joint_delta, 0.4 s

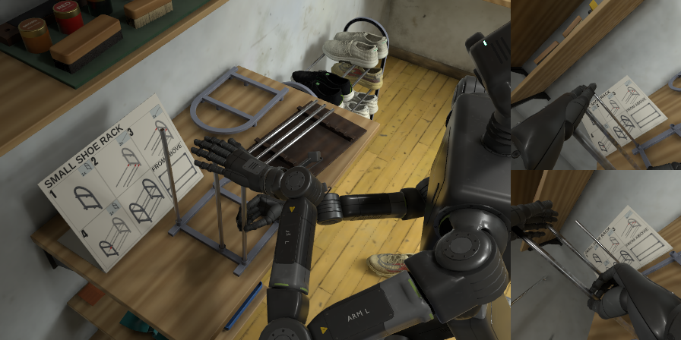R joints -2 1 -29 100 -24 -5 107, 461 57 176, 44 90 -2, 89 -44 12, 7, tips 15 36 125, 21 58 126, 4 58 125, -12 55 122, -28 55 109. L joints 59 34 -65 124 9 -74 63, 504 41 315, 54 -15 -83, -79 23 -56, 30, tips 55 -104 75, 27 -144 96, 5 -154 102, -18 -145 98, -39 -120 89. Torso joints 380. Base. Camera 195 765 1170, 22 -65 -73, -95 -32 0

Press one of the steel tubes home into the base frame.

R500500499501500498500493t501516494i499489496m500499500r500497499l500501500 L481508478492468524519501m500501501l499498497 B500500500
